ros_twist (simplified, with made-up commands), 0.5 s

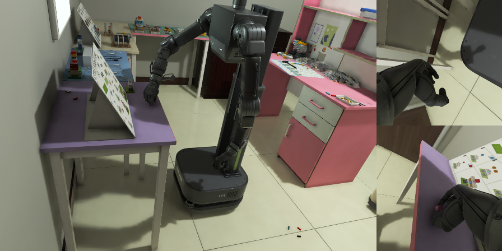R 448 69 763, 1 1 -100, 53 85 1, 5, tips 15 26 90, 15 50 91, 6 37 57, -8 34 52, -17 33 47. L 67 242 426, 2 42 -91, -97 23 8, 16, tips 14 -20 91, 14 -60 92, 6 -37 62, -8 -34 55, -18 -33 50. Base. Camera 674 1213 1361, -31 -80 -51, -95 28 13

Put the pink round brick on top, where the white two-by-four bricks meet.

right_twist: {linear: {x: 0.066, y: -0.126, z: 0.081}, angular: {x: 0.01, y: -0.03, z: -0.39}}
right_gripper: {position: 0.000}
right_thumb: {thumb_x: 0.000, thumb_y: 0.000, thumb_z: 0.000}
right_index: {index_x: 0.000, index_y: 0.000, index_z: 0.000}
right_middle: {middle_x: 0.000, middle_y: 0.000, middle_z: -0.006}
right_ring: {ring_x: 0.000, ring_y: 0.000, ring_z: -0.005}
right_little: {little_x: -0.001, little_y: 0.000, little_z: -0.006}
left_twist: {linear: {x: 0.000, y: 0.000, z: 0.000}, angular: {x: 0.00, y: 0.00, z: 0.00}}
left_gripper: {position: 0.016}
left_thumb: {thumb_x: 0.000, thumb_y: 0.000, thumb_z: 0.000}
left_index: {index_x: 0.000, index_y: 0.000, index_z: 0.000}
left_middle: {middle_x: 0.000, middle_y: 0.000, middle_z: 0.000}
left_ring: {ring_x: 0.000, ring_y: 0.000, ring_z: 0.000}
left_little: {little_x: 0.000, little_y: 0.000, little_z: 0.000}
cmd_vel: {linear: {x: 0.000, y: 0.000}, angular: {z: 0.000}}
